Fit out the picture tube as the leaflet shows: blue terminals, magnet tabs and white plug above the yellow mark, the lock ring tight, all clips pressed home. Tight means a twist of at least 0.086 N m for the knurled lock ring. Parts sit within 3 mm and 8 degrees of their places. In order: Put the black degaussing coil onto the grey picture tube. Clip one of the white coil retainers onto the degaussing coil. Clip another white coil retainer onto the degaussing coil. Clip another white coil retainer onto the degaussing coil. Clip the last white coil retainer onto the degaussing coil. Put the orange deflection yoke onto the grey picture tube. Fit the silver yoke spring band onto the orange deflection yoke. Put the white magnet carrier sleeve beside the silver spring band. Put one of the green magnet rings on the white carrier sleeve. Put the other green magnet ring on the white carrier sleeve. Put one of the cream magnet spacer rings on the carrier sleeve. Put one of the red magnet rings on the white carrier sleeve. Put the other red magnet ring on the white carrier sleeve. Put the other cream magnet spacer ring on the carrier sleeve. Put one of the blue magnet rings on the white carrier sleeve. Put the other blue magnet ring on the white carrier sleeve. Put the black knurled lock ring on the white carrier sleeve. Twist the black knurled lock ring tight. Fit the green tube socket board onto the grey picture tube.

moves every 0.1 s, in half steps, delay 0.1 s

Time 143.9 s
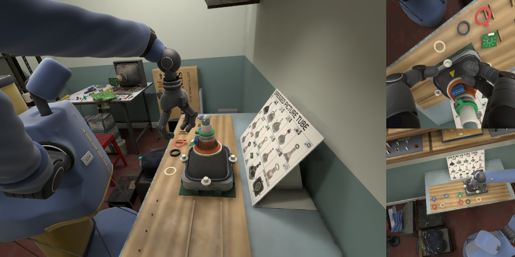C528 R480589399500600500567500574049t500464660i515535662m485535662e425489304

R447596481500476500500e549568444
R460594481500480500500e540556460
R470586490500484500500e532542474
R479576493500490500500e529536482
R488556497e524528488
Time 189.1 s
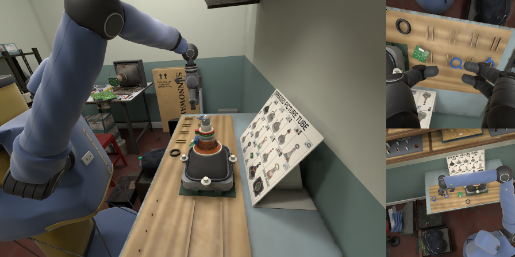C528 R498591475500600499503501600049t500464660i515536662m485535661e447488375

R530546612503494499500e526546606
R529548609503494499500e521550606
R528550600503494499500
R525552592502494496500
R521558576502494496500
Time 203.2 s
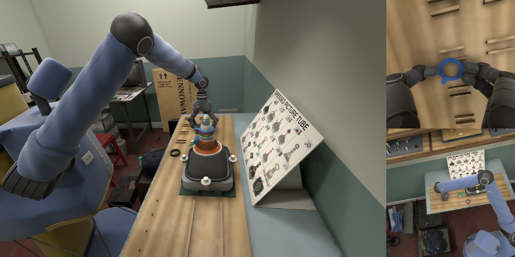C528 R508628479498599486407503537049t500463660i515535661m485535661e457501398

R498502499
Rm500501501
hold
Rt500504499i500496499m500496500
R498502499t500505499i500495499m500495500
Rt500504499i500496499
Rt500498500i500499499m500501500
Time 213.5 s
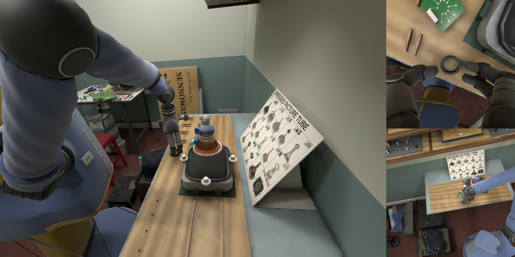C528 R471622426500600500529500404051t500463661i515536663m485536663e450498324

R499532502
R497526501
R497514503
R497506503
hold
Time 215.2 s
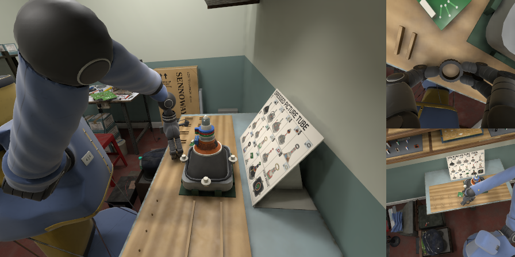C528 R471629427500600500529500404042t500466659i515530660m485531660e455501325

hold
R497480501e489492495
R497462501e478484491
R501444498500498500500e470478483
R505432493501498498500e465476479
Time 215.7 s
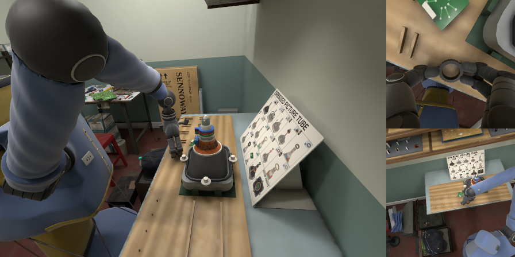C528 R471626427500600500529500404041t500467658i515530660m485530660e452499325

R516418483500496496500e455472473
R523410471499492493500e445470466
R532404459497490492500e437468463
R537400452496488490500e436468465
R540398451496488490500e435470469
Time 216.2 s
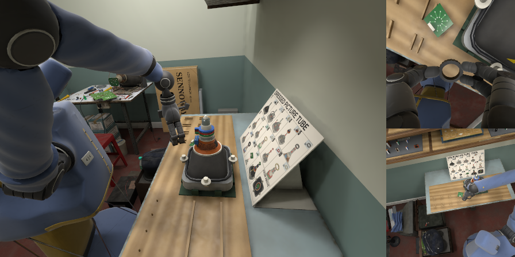C528 R476605420505600500535499406041t500467658i515530660m485530660e439491317

R540398450496486490500e435470473
R540398450496486488500e435470480
R540400451495488487500e439472486
R542404450494490489500e445476492
R548412451496490490500e454478496
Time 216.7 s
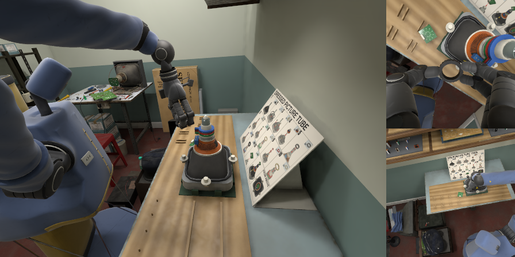C528 R487578406514599499545493411041t500467658i515530660m485530660e422484309

R556430454495492491500e470484499
R561450456496494494500e488492504
R563476463
R559496468498498499500
R543512481499500508500
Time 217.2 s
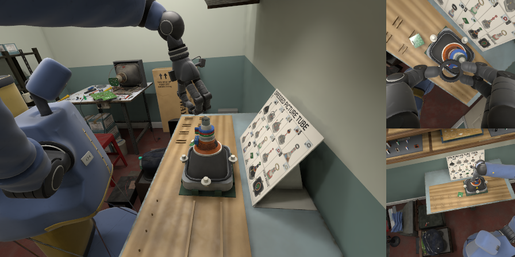C528 R502563394519598499551489414041t500467658i515530660m485530660e415481309

R525522491499500517500
R512530498501500524500
R504532500502500522500
R502526501500502515500
R497518501501500509500
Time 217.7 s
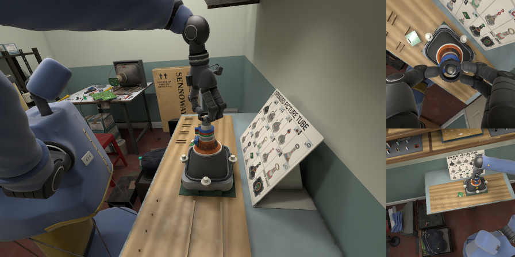C528 R509569391504600500552498415041t500467658i515530660m485530660e424483313

R497508503
R497502501500500500500
hold
hold
hold
hold
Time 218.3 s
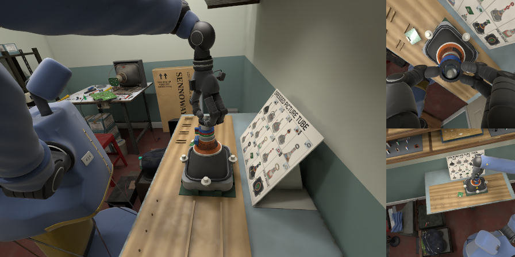C528 R509572391500600500552500415041t500467658i515530660m485530660e427485314

hold
R497502503498500499500
R497508503
R497512501499500497500
R497514501
R497514501
R499512502
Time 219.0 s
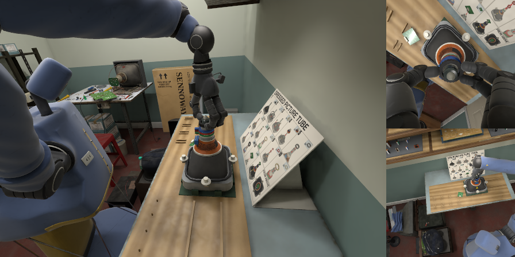C528 R509575391501600499552499415041t500467658i515530660m485530660e428486313

hold
R497500501
hold
hold
R499498502501540503500e509506499
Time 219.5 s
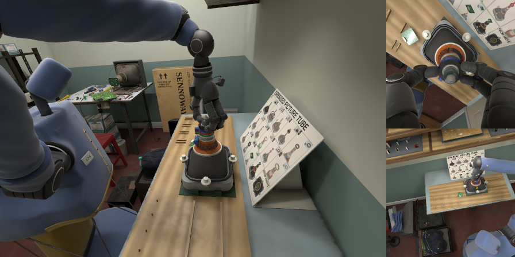C528 R509577391501600499552499414041t500466658i515530660m485530660e429486312

R499498502501582503500
R499498502502600501500
R499498502502600501500
R499498502500600500500e522518489
R499498502500600500500
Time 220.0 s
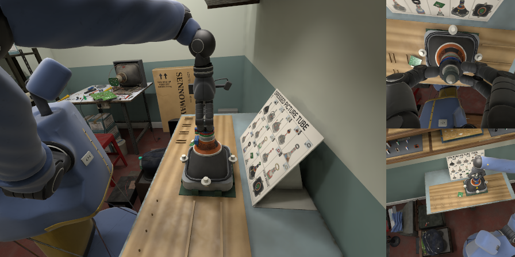C528 R509577391500600500481500402041t500466658i515530660m485530660e432490310

R498498504500600500500
R499498502499600502500e516516493
R499498502499600502500e509508499
R499498502500600500500e504504500
R499498502500600500500e503504497
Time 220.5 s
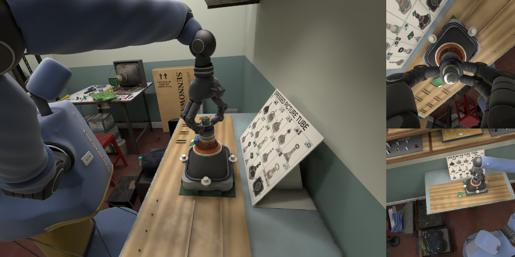C528 R509577391500600500410500456041t500467658i515530660m485531660e436493308

R497498501500600500500e503504499
R499498502500602500500e503504499
R499498502500600500500e504502500
R497498501500596500500e504502500
R497498501500596500500e504502500
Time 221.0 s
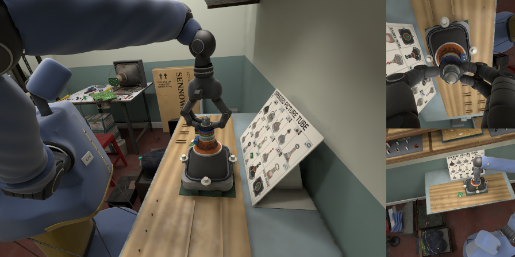C528 R509577390500600500410500544041t500467658i515530660m485531660e436493308

R499498502500596500500e504502502
R499498502500596500500e504502500
R497498501500596500500e506504500
R499498502499596502500e506504500
R498498504499596502500e506502502
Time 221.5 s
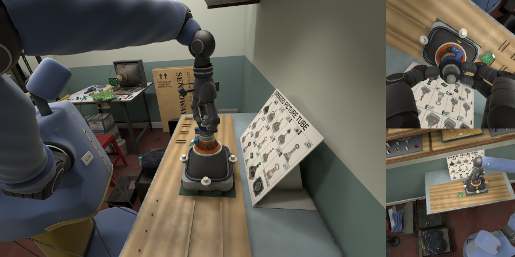C528 R509577390500600500476500597041t500467658i515530660m485530660e436493307

R498498504498596499500e504502502
R499498502498594499500e503504499
R499498502500594500500e503504499
R499498502500596500500e503502499
R499498502500596500500e504502500
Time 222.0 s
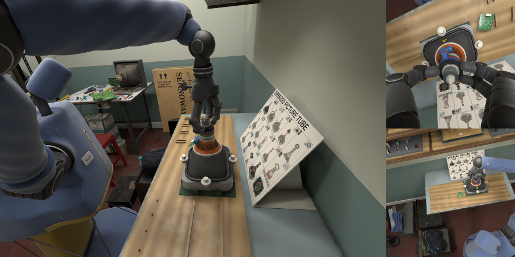C528 R509577391500600500559500581041t500466658i515529660m485530660e436493308

R499498502500596500500e504504500
R499498502500596500500e504504500
R497498501500596500500e504504500
R497498501500568500500
R497498501500530500500
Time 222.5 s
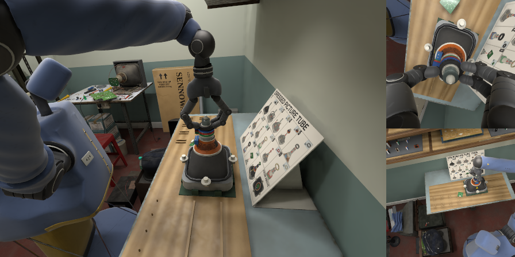C528 R509577391500600500600500508041t500466658i515529660m485530660e436493308

hold
hold
R498496504t500504499i500497499m500497499e495492507
Rt500501500i500499500m500499500e490486509
R497496501t500499500i500501500m500501500
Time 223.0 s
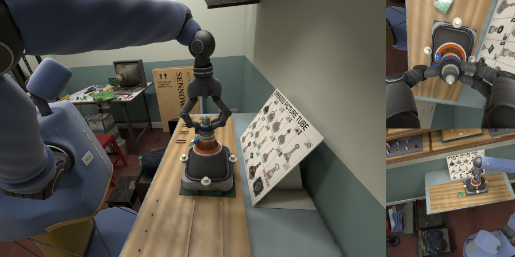C528 R509577391500600500600500502041t500466659i515529660m485530660e435493308

Rt500498500i500503500m500503500
R497496501t500497501i500504500m500504500
Rm500503500
hold
Rt500500499i500502500m500501500
R497496501500480500500t500501499e487488510
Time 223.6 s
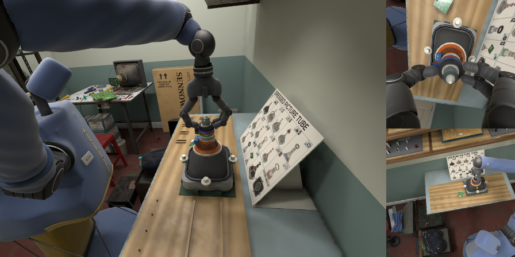C528 R509577391500600500600500502049t500462660i515534660m485534660e434492308

R497492501500442500500
R495488502500414500500t500501500e477478514
R498492499500404500500e479480513
R498494499500400500500e482482512
R500498500500400500500
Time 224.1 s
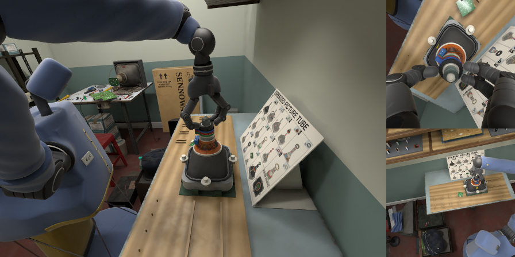C528 R508576391500600500585500553049t500463659i515535660m485534660e429487312

R499498502500400500500e482484512
R497498501500400500500
R497496501501400498500e479482515
R499496502501400498500
R499496502500398500500e480482518
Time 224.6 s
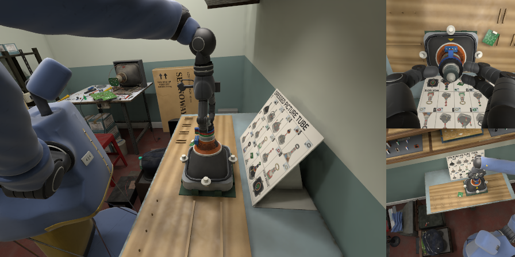C528 R509576390500600500509500600049t500464659i515535660m485534660e424482316

R499498502500396500500
R498498504500396500500e476480522
R497498503500396500500
R497496503501398498500
R497496501501400498500e492494503
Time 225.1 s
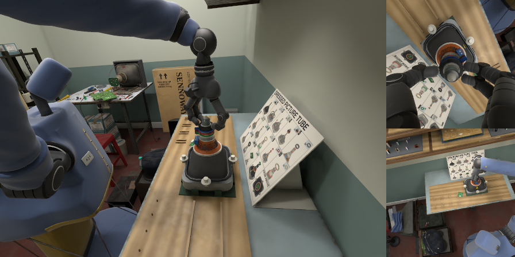C528 R509576391499600500425500566049t500464659i515535660m485534660e418476322

R497498501500400500500e503500499
R499498502500400500500e505504498
R498498504500400500500e504504500
R497496503500400500500e503502499
R497496503500400500500e503502497
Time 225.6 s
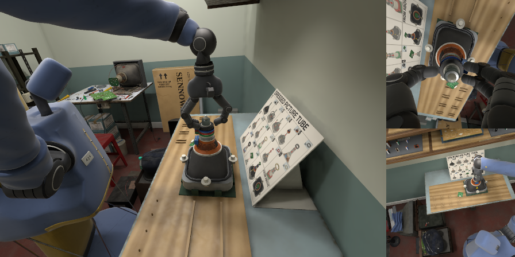C528 R509576391500600500402500480049t500464659i515535660m485534660e416476323

R497498503500402500500e503502497
R497498501500402500500e503502497
R497496501500400500500e503502497
R497496503502400501500e503502497
R497498503502400501500e503502497
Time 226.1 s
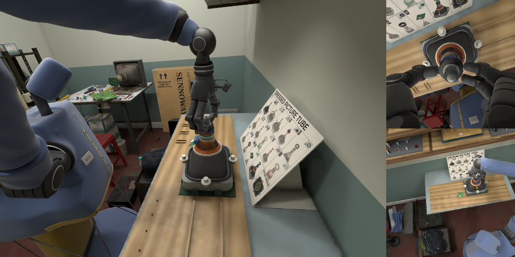C528 R509576391500600500456500410049t500464659i515535660m485534660e416475323

R497498501501400498500e503502497
R497498501501400498500e503502497
R497496503500406500500e503504499
R497496503500440500500
hold
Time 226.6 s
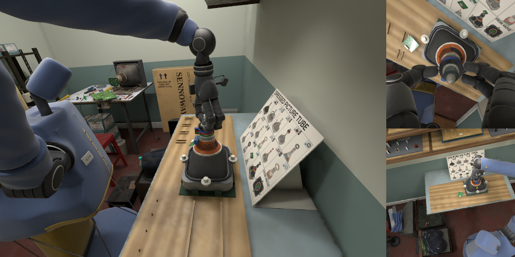C528 R509576391500600500543500410049t500464659i515535660m485534660e416475323

hold
hold
R497498501t500505500i500495500m500495500
hold
Ri500495500m500495500
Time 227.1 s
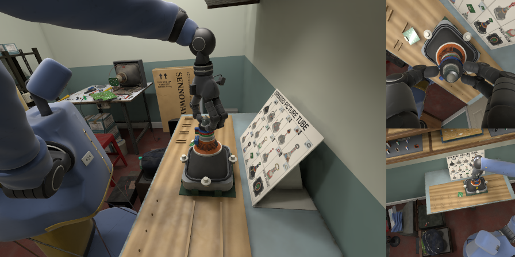C528 R509576391500600500552500414044t500466659i515533660m485532660e415475323

Ri500495500m500499500
Ri500499500
Rt500503499i500499499m500498499
Rt500504498i500498499m500497499
hold
R497498501500522500500e522514483
R497498501500564500500
R500498500500594500500i500497498m500496498
R499498502498604499500t500503499
